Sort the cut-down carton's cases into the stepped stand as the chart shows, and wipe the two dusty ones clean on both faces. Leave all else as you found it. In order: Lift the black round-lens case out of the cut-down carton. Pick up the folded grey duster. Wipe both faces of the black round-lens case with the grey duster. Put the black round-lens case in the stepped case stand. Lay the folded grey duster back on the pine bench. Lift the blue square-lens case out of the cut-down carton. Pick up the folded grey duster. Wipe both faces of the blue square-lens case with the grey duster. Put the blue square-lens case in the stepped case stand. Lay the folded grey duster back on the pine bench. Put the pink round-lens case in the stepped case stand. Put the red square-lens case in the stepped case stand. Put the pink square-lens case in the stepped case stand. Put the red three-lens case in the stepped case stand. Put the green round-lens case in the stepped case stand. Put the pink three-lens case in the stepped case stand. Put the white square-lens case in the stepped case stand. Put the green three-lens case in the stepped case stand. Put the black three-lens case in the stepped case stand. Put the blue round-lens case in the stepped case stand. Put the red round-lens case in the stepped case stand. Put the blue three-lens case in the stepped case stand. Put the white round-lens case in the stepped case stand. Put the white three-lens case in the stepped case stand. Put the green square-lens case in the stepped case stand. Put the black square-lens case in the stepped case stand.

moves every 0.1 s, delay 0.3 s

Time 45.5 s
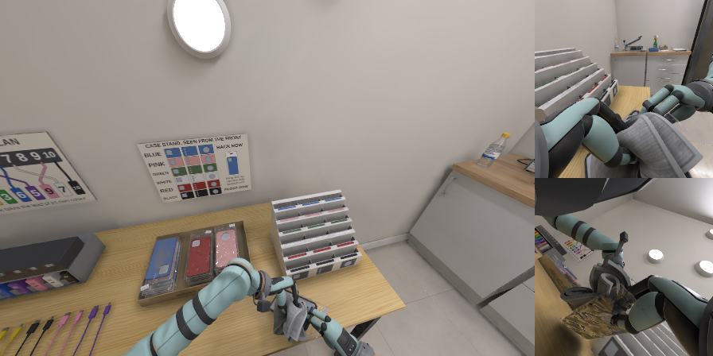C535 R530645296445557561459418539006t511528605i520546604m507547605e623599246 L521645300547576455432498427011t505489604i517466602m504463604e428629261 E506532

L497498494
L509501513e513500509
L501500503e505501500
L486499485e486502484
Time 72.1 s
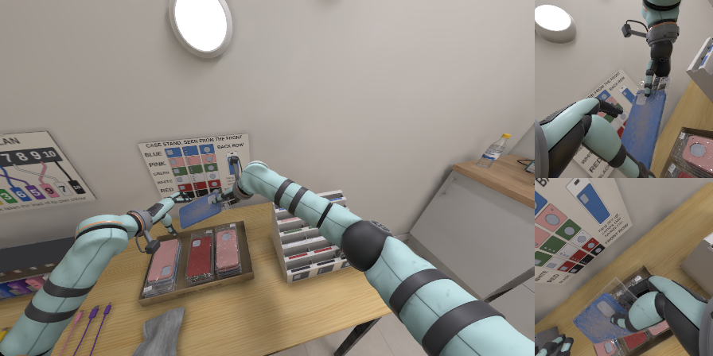C535 R462603359409541491530579554006t513529605i519548605m505548605e551575301 L437604344521588542474547416081t513516601i517408603m503405602e389609247 E506532

R508514476496493492500 L495517474496518506500e487484483
R508514477496493492500 L496517475496517507500
R508515477496493492500 L496519475497517507500
R508517477496493492500 L495520474497518506500
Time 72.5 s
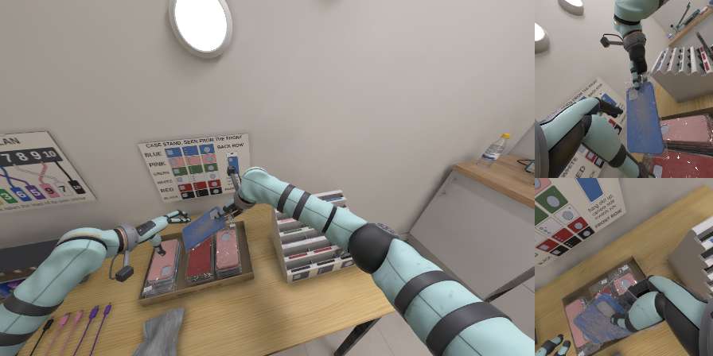C535 R466610349416551480534578553006t513529605i519548605m505548605e555577301 L434612333523592533448540424081t513516601i517408603m503405602e382602237 E506532

R508518477496493492500 L495520474496518506500
R508518477496494492500 L496522474496518507500
R508518478496494493500 L496523474496518507500
R507519478496494493500 L496523474496517507500
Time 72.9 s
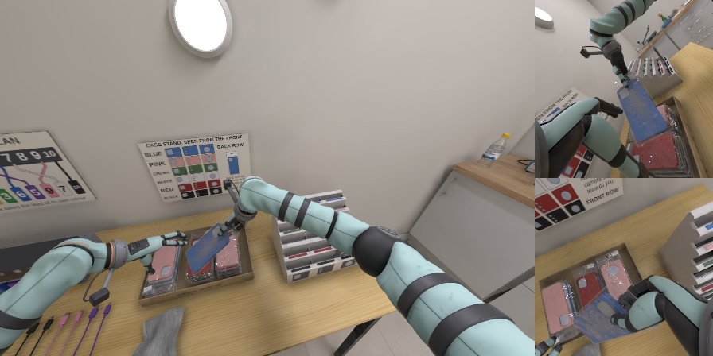C535 R469618338425559469539576552006t513529605i519548605m505548605e557579300 L432621322520595523426530440081t513516601i517408603m503405602e379597232 E506532

R507520479496494493500 L496525474497517507500
R507520479496494493500 L496526474497518506500e501501497
R507520480497494493500 L495526474496518506500e501501498
R506519482497495494500 L496526474496517507500
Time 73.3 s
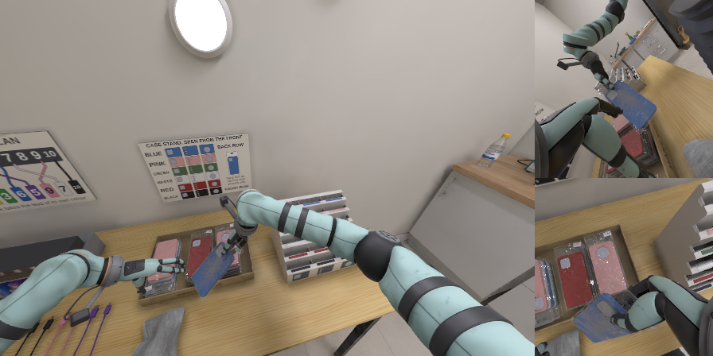C535 R472627329436565459543575551006t513529605i519548605m505548605e557582299 L429632310515598513410519460081t513516601i517408603m503405602e378595228 E506532

R505517484497496494500 L497526475497517507500
R505514487498496495500 L497524476497516506500
R504510490499497497500 L497521478497514506500
R503507492499498498500 L498515484498510505500
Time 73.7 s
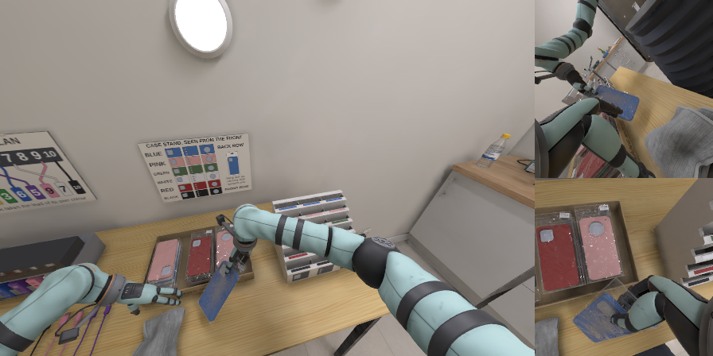C535 R475636321445568452545573551006t513529605i519548605m505548605e556584298 L427644300509599506402510482081t513516601i517408603m503405602e379595227 E506532

R502503495 L499508491499506503500
R501501497 L500502495499503501500
hold
R501498499 L501499499
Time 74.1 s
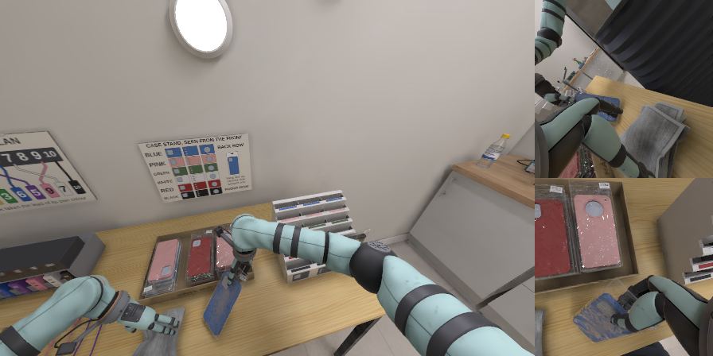C535 R476642317451570447547572551006t513529605i519548605m505548605e555586297 L425654291501600501400501504081t513516601i517408603m503405602e379596227 E506532

hold
Lt500496502i500505502m500502502
L501503500t500494503i500507502m500504503
L501509500t500493503m500505503
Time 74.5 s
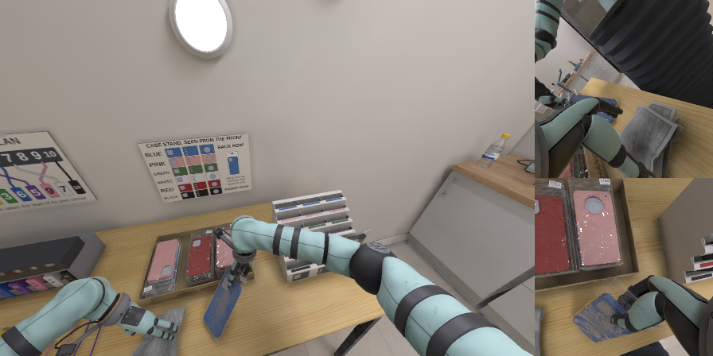C535 R477642316451570447547572551006t513529605i519548605m505548605e555587297 L425655290500600500400500506081t513516601i517408603m503405602e379596228 E506532

L500515499500500501500t500494502i500505500m500506501
L500518499t500496501i500505500m500506500
L501515500t500497501i500505500m500505500
L501510500t500496500i501506500m500506500
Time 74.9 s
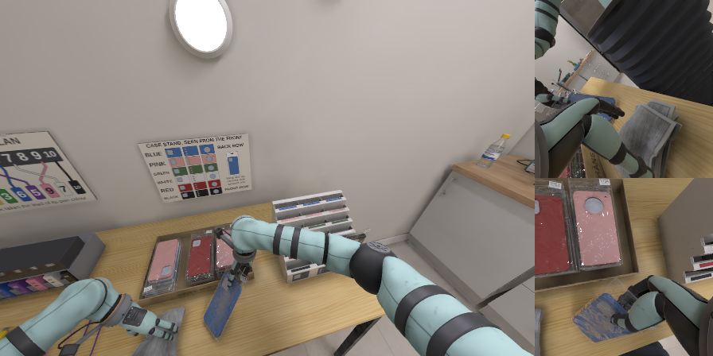C535 R477642316451570447547572551006t513529605i519548605m505548605e555586297 L425658290500600500400500506081t513510603i517416605m503409605e380598228 E506532

L501504499t499494500i501505500m500506500
L501500498i500505500m500506500
Lt500495500i500506500m500506500
L501499499t500494500i500506500m500506500
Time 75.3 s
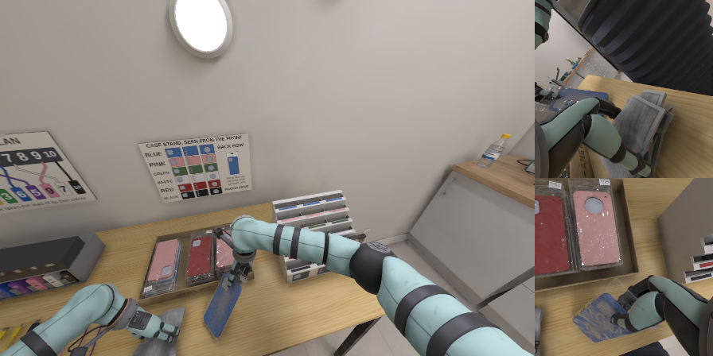C535 R477642316451570447547572551006t513529605i519548605m505548605e555586297 L425665291500600500400500506073t513505605i518422605m503417605e382601228 E506532

Lt500494500i500506500m500505500
Lt500494500i500505500m500505500
Lt500494500i500505500m500505500
Lt500494500i500505500m500505500
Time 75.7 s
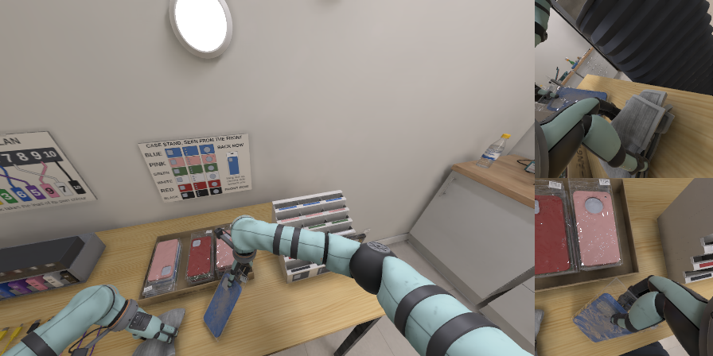C535 R476642316451570447547572551006t513529605i519548605m505548605e555587297 L425665291500600500400500506060t513499604i518429605m503424605e382601228 E506532

Lt500495500i500505500m500505500
Lt500495500i500505500m500505500
Lt500495500i500505500m500505500
Lt500495500i500505500m500505500
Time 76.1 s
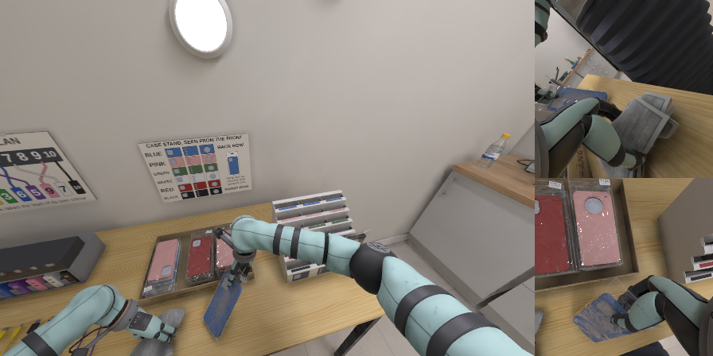C535 R476642316451570447547572551006t513529605i519548605m505548605e555586297 L425665291500600500400500506048t513493604i518434605m503430605e382601228 E506532

Lt500495500i500505500m500505500
Lt500495500i500505500m500505500
Lt500495500i500505500m500505500
Lt500495500i500505500m500505500
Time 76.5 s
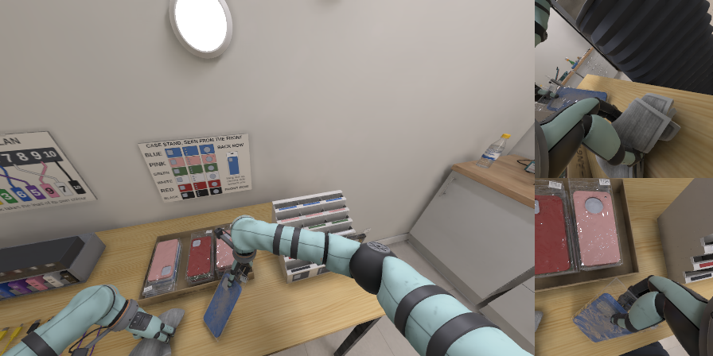C535 R476642316451570447547572551006t513529605i519548605m505548605e555586297 L425665291500600500400500506038t513488604i518440605m503436605e382601228 E506532

Lt500495500i500505500m500505500
Lt500495500i500506500m500505500
Lt500495500i500506500m500505500
Lt500494500i500507500m500506500
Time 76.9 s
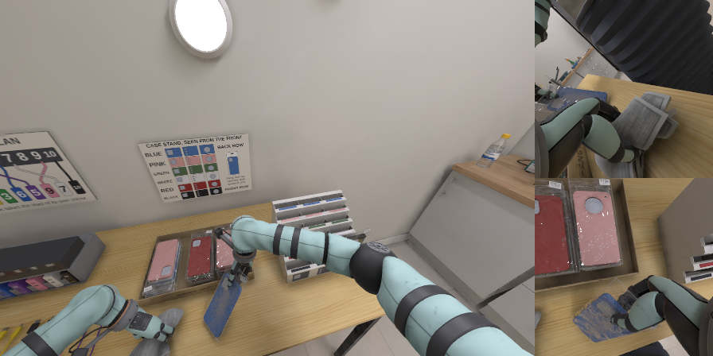C535 R476642316451570447547572551006t513529605i519548605m505548605e555586297 L425665291500600500400500506029t513484605i518445606m503441605e382601228 E506532

Lt500493499i500508499m500506499
Lt499498499i500509499m500506499
Li500504499m500506500
Lm500506500
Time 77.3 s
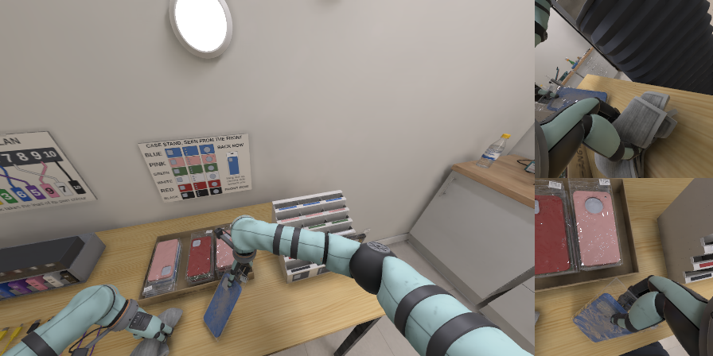C535 R476642316451570447547572551006t513529605i519548605m505548605e555587297 L425665291500600500400500506022t513482605i518449607m503446606e382601228 E506532

Lm500507499
Lt500497500m500508499
Lm500508499
L500498499m501508499
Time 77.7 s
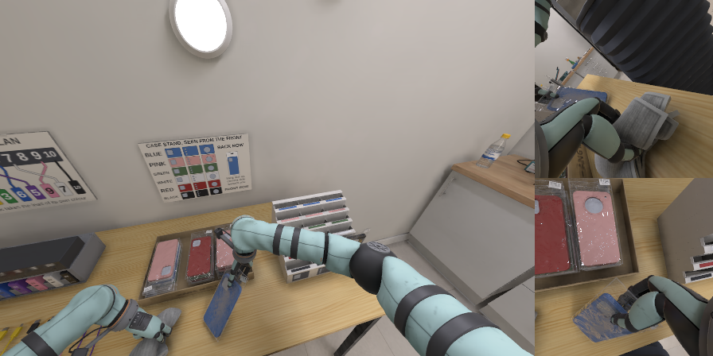C535 R476642316451570447547572551006t513529605i519548605m505548605e555586297 L425665291500600500400500506021t513484605i518451606m503451607e382601228 E506532

L500492499t499488498i499508497m501505497
L501484499t500475494i499516494m501508495e497495499
L501474499t502464487i498522489m501512492
L502465500501500499500t502464486i498522489m501513492
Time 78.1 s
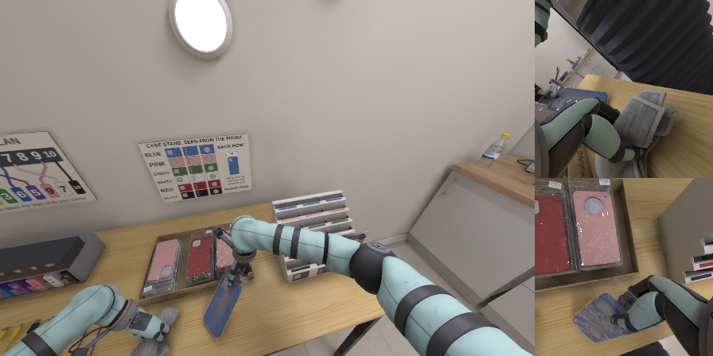C535 R476642316451570447547572551006t513529605i519548605m505548605e555586297 L425664291500600500400500506020t515486605i518452606m503455607e381600228 E506532

L509461502504501497500i497521489m501514493
L516462504506501494500t503465486i497522489m501514493
L523472506510502491500i498523488
Ri500492497 L529483509513502488500t503464485i498524488m501515492
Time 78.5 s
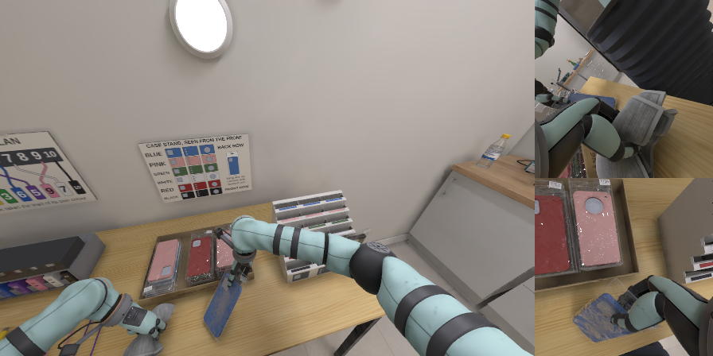C535 R477642316451570447547572551006t513529605i519548605m505548605e555587297 L426652291500600501400500506012t514480604i518456605m504456606e378594228 E506532

L531489510514502487500m502516492e518529492
L532491510515502487500t503463484i497524487
Rt500520492i498494497 L532492510515502488500i497525486m502516491
L531491510515502488500t503462484m503516491
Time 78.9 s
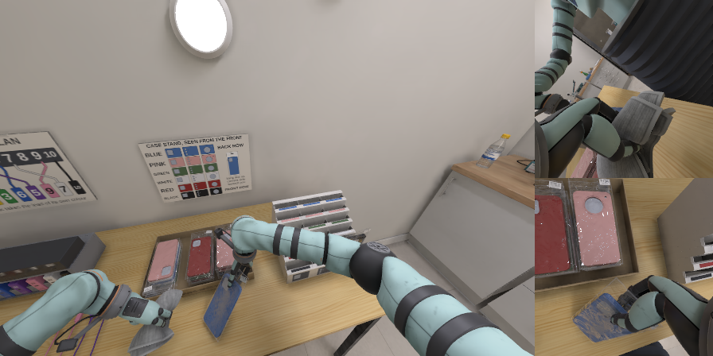C535 R477642316451570447547572551006t513529605i520548605m505548605e555587297 L437642295515597517401514509011t514480605i518456606m503456607e382600225 E506532

L530492509514502488500
L527494508512501489500m502517490
L519495506509501492500
L512496503506501495500
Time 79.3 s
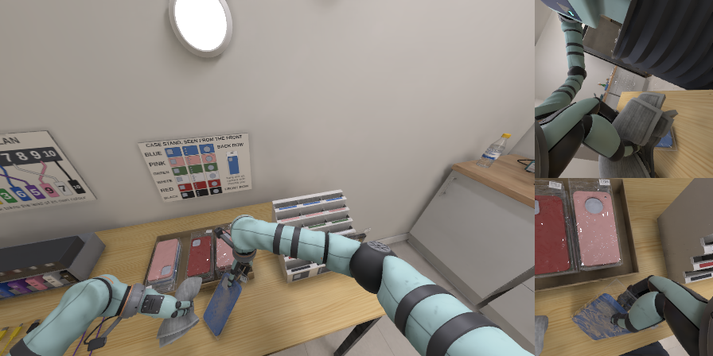C535 R476642316451570447547572551006t512529605i520548604m505548605e555586297 L451638300533587537406529517011t514480605i518457606m503456608e391611223 E506532

L506497501
hold
hold
hold
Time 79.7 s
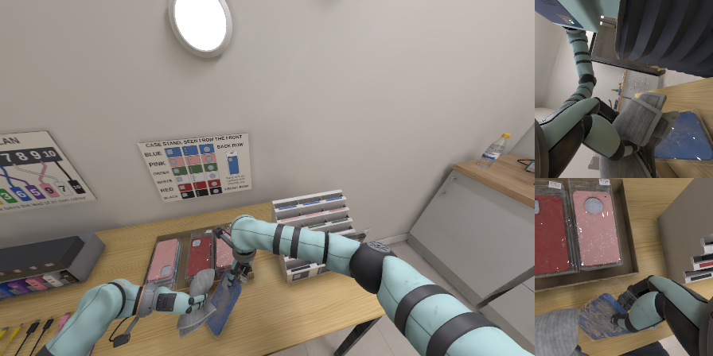C535 R476642316451570447547572551006t512529605i520548604m505548605e555586297 L459636303542578546409536523010t514480605i518457606m503457608e397616223 E506532

hold
hold
R501500499499500500500 L503501501
R501501499499501501500 L507504505
R501502499499501502500 L512508510
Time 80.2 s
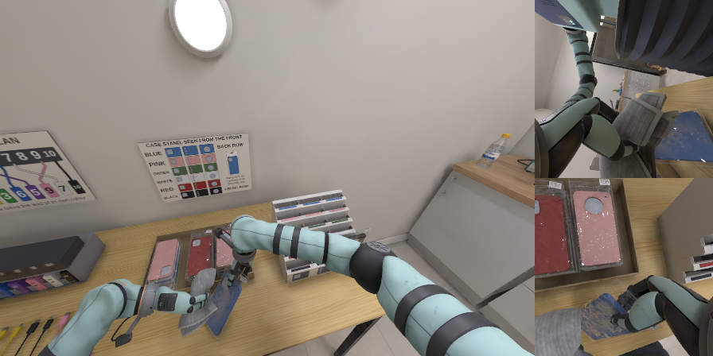C535 R476642316451570447547572551006t512529605i520548604m505548605e555586297 L459636304542578546409536523010t514480605i518457606m503457608e397616223 E506532

R502503499499501503500t502520492i499493498m499489495 L515511515e515513515
R502503499498501503500 L515511514
R501502499498501503500 L513511511
R501502499499501503500 L509509507
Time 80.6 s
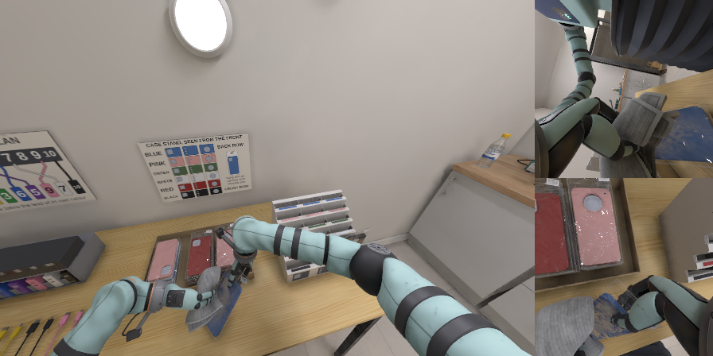C535 R477643316449567447546574549006t512529605i520548605m505548605e556588297 L463640308543578546410536523010t514480605i518457606m503457608e401620228 E506532

R501503499499501503500 L508505502
R500502498498501502500 L518502489
R500501498499501502500 L525500479
Rt501518493i498491497 L505501492500500499500
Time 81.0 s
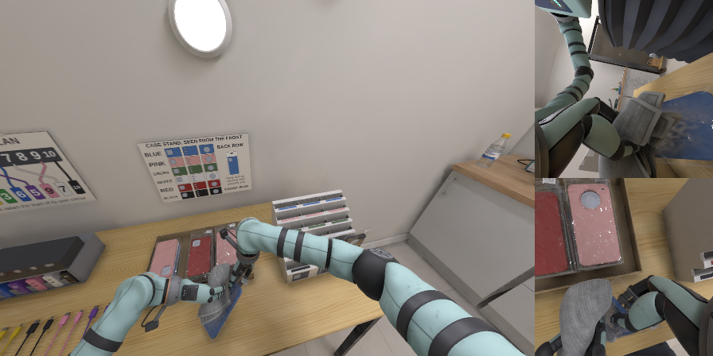C535 R477645317445564446543577547006t513530605i520549605m504548605e557590295 L467645312543578546409536523010t514480605i518457606m503457608e405623231 E506532

Rt503519492m501489495 L485502508500500499500
L498500502
R500499500 L518497490e511505494
L506498497
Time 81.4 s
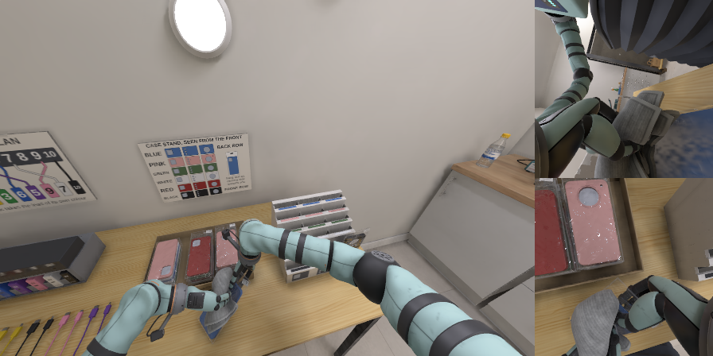C535 R476646317444562446542578546006t512530604i520549605m504548606e557591295 L469646309543578546409536522010t514480605i518457606m503457608e405623229 E506532

L487501508
L497500501
L515499487
L504510477
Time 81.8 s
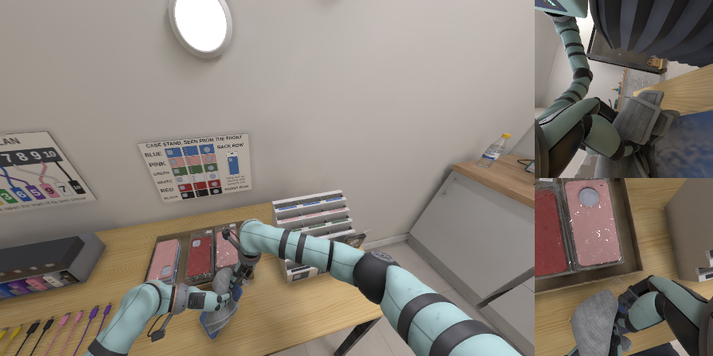C535 R476646317444562446542578546006t513531604i520549605m506549606e557591295 L470646309542578546409536522010t514480605i518457606m503457608e406623229 E506532

L482525473
L471532472e501492466
L469531475
L472520494
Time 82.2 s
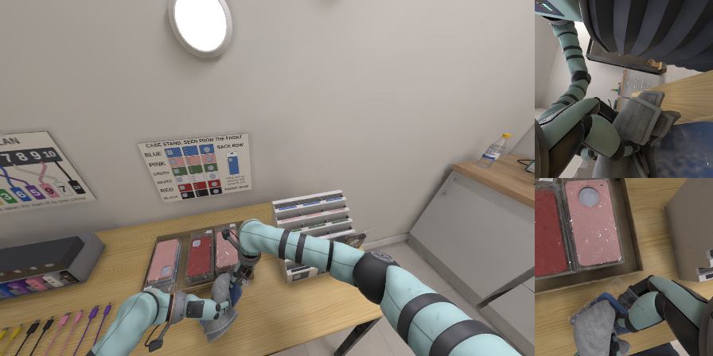C535 R476646316444562446542578546006t513531604i520549605m506549606e557591295 L469651301543578546410536522010t514480605i518457606m503457608e407622220 E506532

L478505514
L497488527
L518474532
L528467531
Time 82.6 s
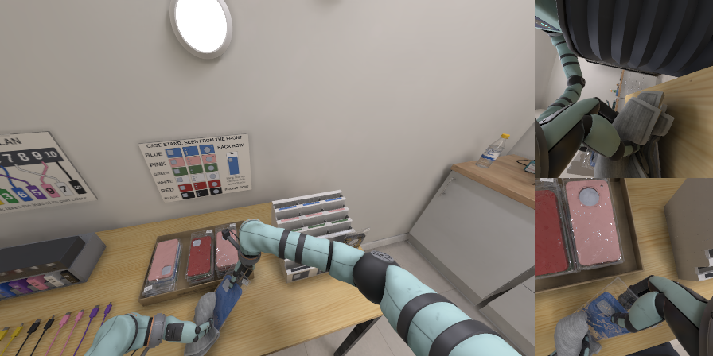C534 R477646317444562446543578546006t513530604i520549605m506549606e557591296 L457659299543578546410537523010t514480605i518457606m503457608e405620216 E506532

L530468524
L532479503e510508511
L530491484
L506499493
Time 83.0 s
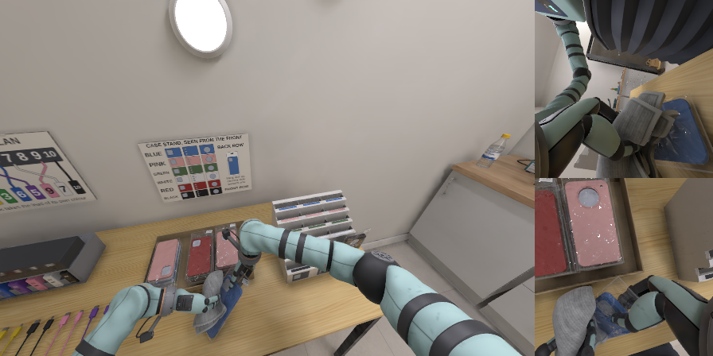C535 R477646317444562446543578546006t513530604i520549605m506548606e557591295 L466647310542578546409536522010t514480605i518457606m503457608e403622230 E506532

L484502508
L497500502
L517499488
L502510481
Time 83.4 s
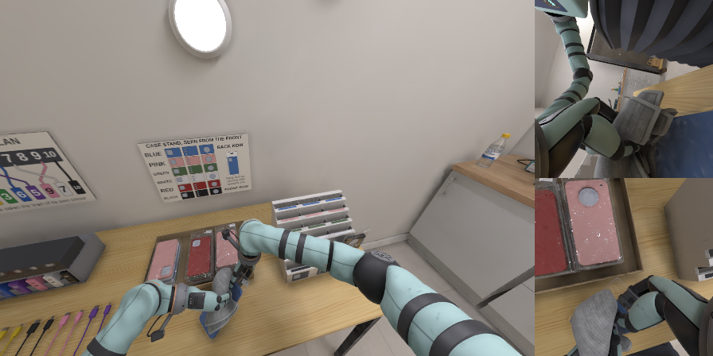C535 R476646317444562446542578546006t513530604i520549605m506549606e557591296 L469646309542578546409536522010t514480605i518457606m503457608e404622230 E506532

L476524479
L465531477e498492471
L468529480
L489506502
